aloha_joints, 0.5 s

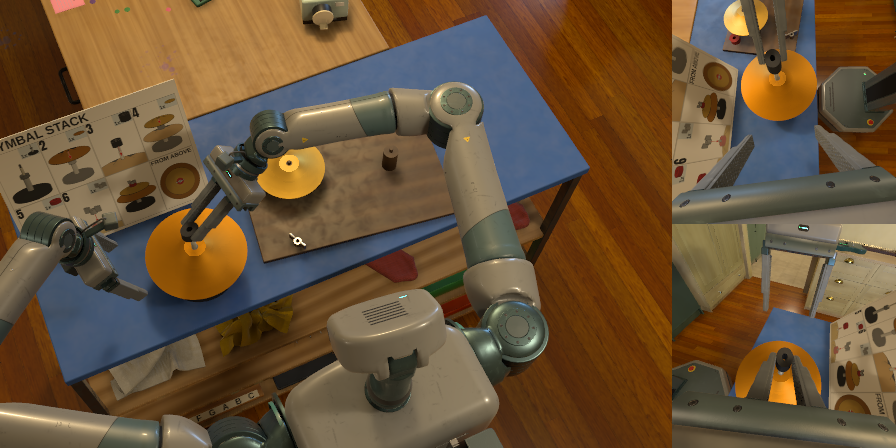R joints 93 20 -93 97 -66 46 -32, 565 152 183, -12 71 -70, 99 16 0, 29. L joints 122 63 -122 114 114 -65 142, 540 304 172, 6 -33 -94, -99 -17 0, 111. Torso joints 624. Base. Camera -245 254 1719, 41 -21 -89, -41 -91 2
[2.130, 1.096, -2.136, 1.988, 1.982, -1.139, 2.482, 0.87, 1.623, 0.342, -1.627, 1.691, -1.143, 0.800, -0.556, 0.23, 0.624, 0.000, 0.000, 0.000]

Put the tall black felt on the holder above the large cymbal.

[2.130, 1.096, -2.136, 1.987, 1.982, -1.139, 2.482, 0.87, 1.601, 0.345, -1.638, 1.693, -1.161, 0.784, -0.563, 0.21, 0.624, 0.000, 0.000, 0.000]
